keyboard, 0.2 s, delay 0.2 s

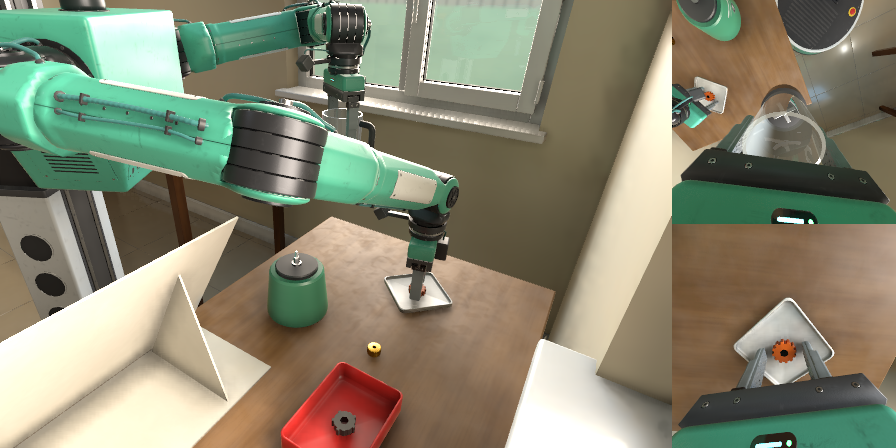R 178 508 667, 0 100 -1, 31 1 95, 52. L 19 256 883, 0 100 0, -39 0 92, 87. Base. Camera 1329, 1 49 87, 100 -3 0

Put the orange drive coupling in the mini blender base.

R> x31 L> x17
